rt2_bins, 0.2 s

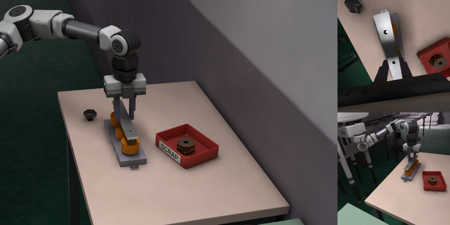R 720 -30 96, 0 0 -100, 100 -5 0, 30. Camera 330 -1386 882, 32 82 -48, 94 -33 5

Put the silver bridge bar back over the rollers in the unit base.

0 128 128 127 128 128 128 255
